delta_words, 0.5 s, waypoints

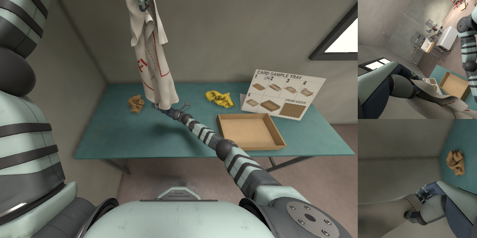R -122 490 440, -66 -72 -23, -63 36 68, 32, tips 13 17 105, 18 62 105, 3 62 105, -11 62 102. L -83 75 363, 38 92 4, -91 37 20, 0, tips 11 -38 103, 18 -40 105, 3 -39 106, -10 -38 103. Base. Head 0 55. Camera 1546, 0 82 57, 100 0 0

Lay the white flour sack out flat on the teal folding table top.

R down 1 near 1 tipaway 0 close 14t500508500i500492500m500492500r500492500 L tipaway 0t509464473i496525484m502513491r500500500 B500500500
